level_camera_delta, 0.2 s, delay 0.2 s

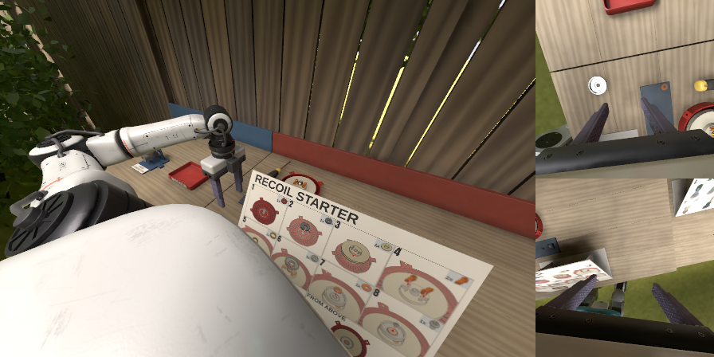R 363 155 7, 0 100 0, 59 0 -81, 128. L -125 426 430, -1 100 0, 58 1 82, 74. Base. Head 54 39. Camera 519, 0 63 77, 100 0 0

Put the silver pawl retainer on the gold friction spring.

R500500500500500500500 L428518467499500501500 B500500500
